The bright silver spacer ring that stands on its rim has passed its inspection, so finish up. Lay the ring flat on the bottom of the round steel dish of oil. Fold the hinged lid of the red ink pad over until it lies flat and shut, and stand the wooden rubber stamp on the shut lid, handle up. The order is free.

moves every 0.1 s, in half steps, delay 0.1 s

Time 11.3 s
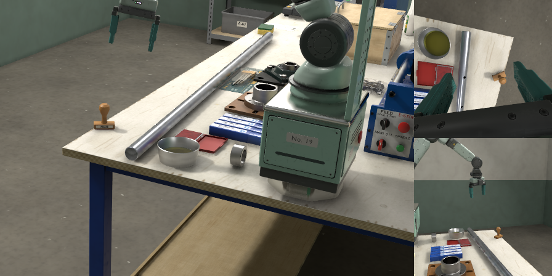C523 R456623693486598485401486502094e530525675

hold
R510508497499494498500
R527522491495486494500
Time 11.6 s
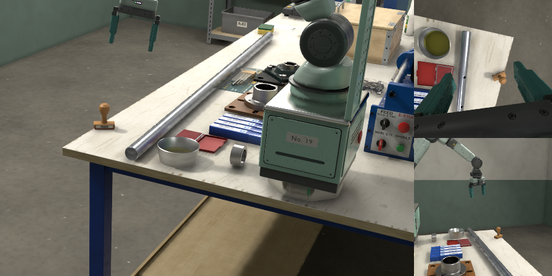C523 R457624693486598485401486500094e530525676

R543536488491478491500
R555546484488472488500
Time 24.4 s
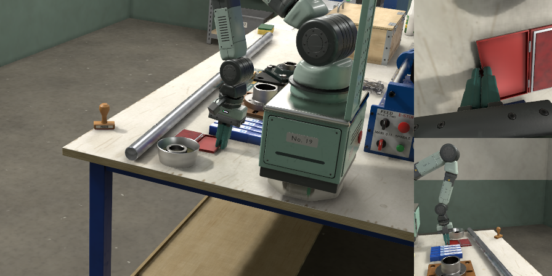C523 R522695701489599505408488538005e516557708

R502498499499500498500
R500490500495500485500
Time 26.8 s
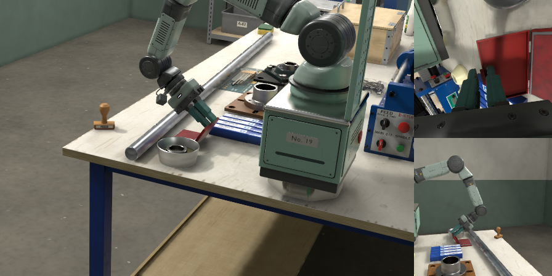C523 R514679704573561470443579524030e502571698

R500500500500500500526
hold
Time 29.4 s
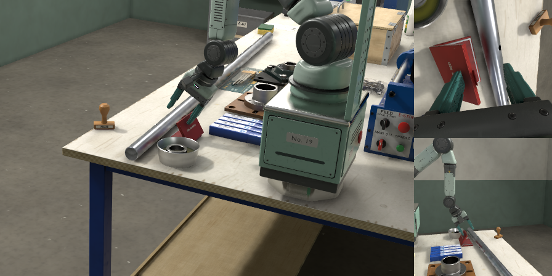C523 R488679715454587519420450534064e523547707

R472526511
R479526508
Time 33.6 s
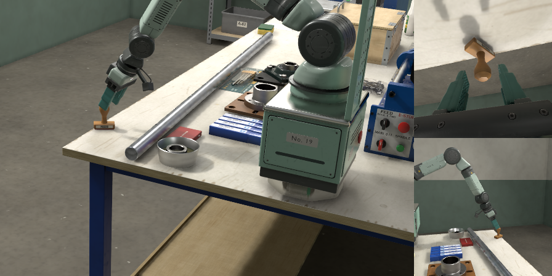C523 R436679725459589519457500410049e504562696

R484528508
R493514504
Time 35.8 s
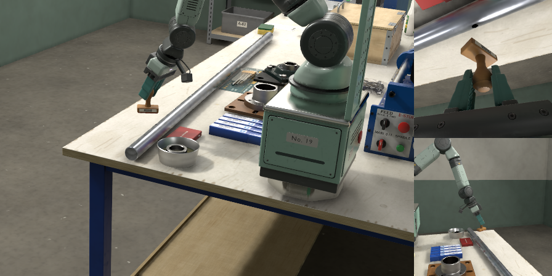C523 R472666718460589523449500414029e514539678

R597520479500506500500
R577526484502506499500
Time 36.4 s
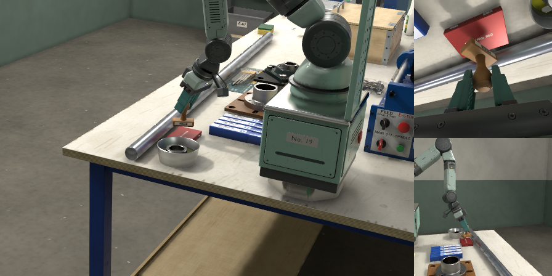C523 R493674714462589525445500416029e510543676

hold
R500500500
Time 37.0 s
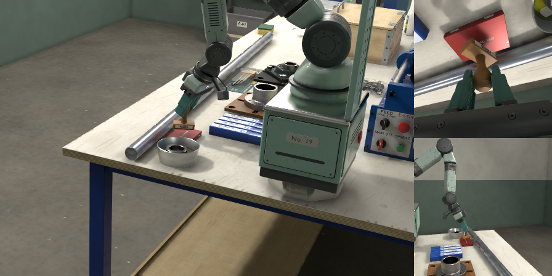C523 R493677714462589525445500416029e506548676

R500514500
R500506500
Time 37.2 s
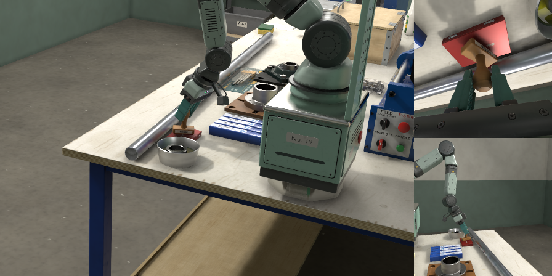C523 R493680714462589525445500416029e505550677

hold
hold
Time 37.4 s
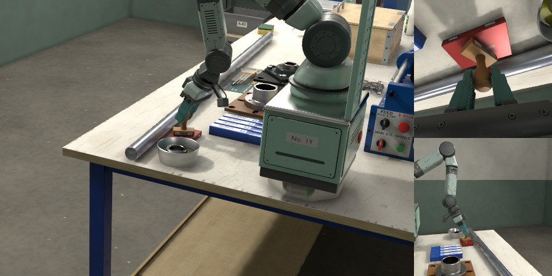C523 R493680714462589525445500416029e505550677

R500500500500502500535
hold
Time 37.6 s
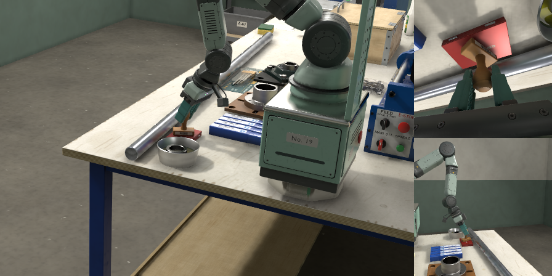C523 R493680714462589525445500416029e505550677

hold
hold
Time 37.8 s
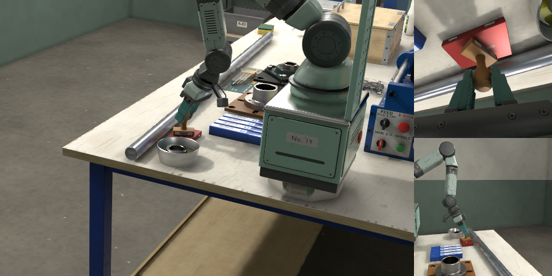C523 R493680714462589525445500417036e505550677

hold
hold
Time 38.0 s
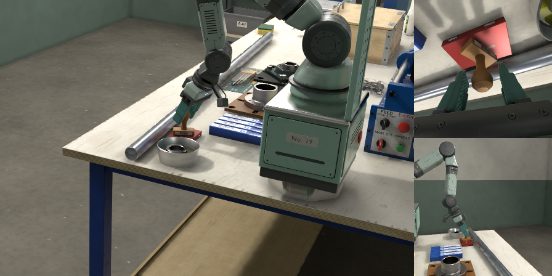C523 R493680714462589525445500417064e505550677

hold
hold
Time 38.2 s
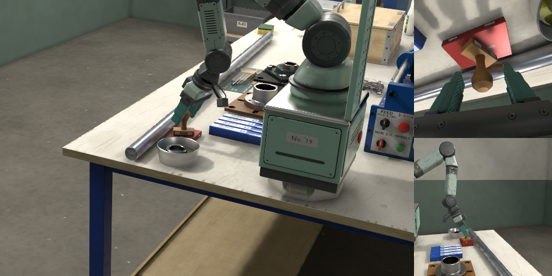C523 R493680714462589525445500417064e505550677

R503486496
R510462493e525462488
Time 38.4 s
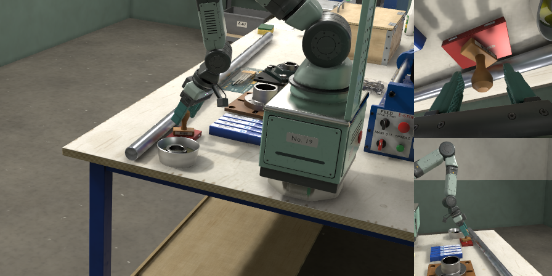C523 R493680714462589525445500417064e506549676

R515440490e543440483
R517426489e563424483
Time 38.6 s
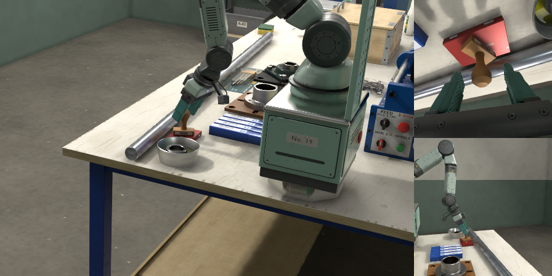C523 R494674713462589525445500417064e510542674

R513430491e566430485
R510448493e555448489
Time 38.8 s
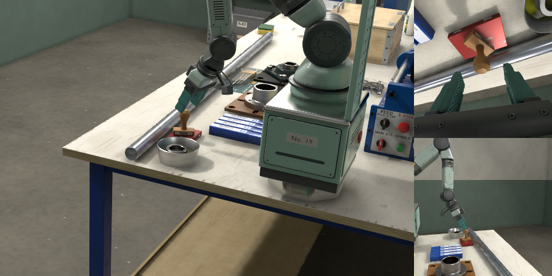C523 R496666712462589526445500417064e517534673

R505466497e537468493
R502486499e514488497
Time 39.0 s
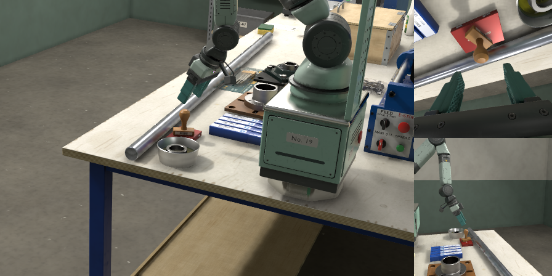C523 R497661711462589526445500417064e522530672

Re503498501
hold
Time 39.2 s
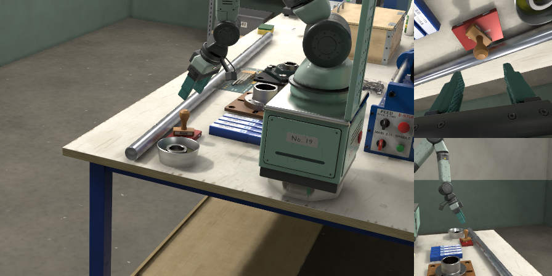C523 R497660711462589526445500417064e522530672

hold
hold
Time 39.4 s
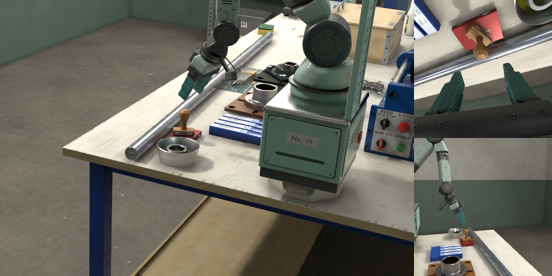C523 R497660711462589526445500417064e522530672

hold
hold
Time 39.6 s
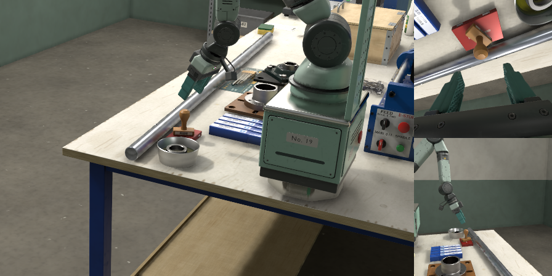C523 R497660711462589526445500417064e522530672

hold
hold
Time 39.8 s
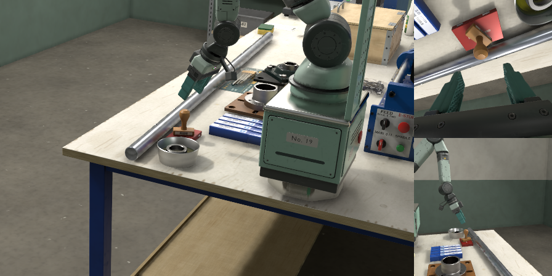C523 R497660711462589526445500417064e522530672

hold
hold
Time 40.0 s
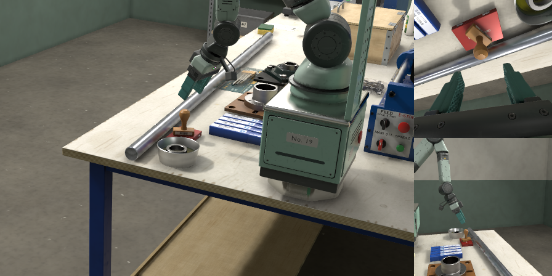C523 R497660711462589526445500417064e522530672

hold
hold
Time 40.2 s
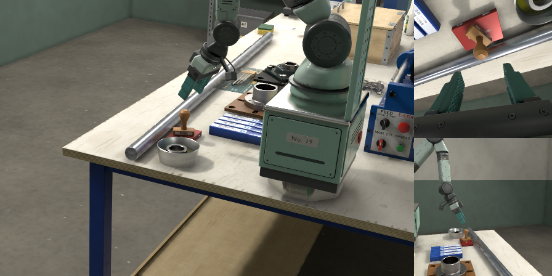C523 R497660711462589526445500417064e522530672

hold
hold
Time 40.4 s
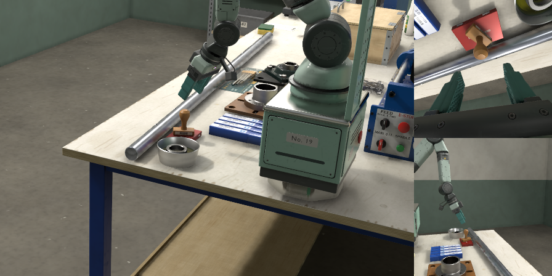C523 R497660711462589526445500417064e522530672

hold
hold
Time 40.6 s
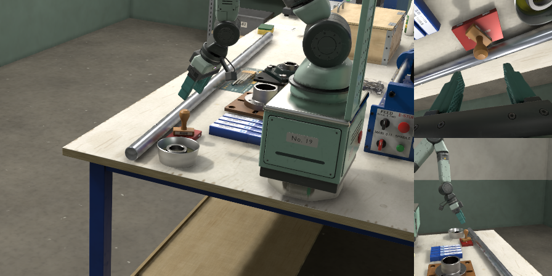C523 R497660711462589526445500417064e522530672

done
